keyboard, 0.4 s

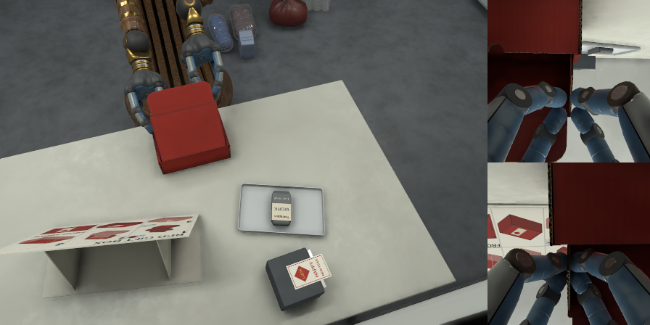R -264 881 616, 24 30 -92, 73 -68 -3, 5, tips 0 -12 178, 12 1 179, 0 12 179, -12 0 179. L -99 851 729, 25 38 -89, 60 66 45, 13, tips 0 16 178, 16 -1 178, 0 -17 178, -16 1 178. Base. Camera 992, 0 87 49, 100 0 0

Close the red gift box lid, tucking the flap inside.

R> x5 L> a30 r55 w10 i15 j4 z2 thumb 0 2 1 index 1 1 1 middle 0 -1 1 ring -1 -1 1
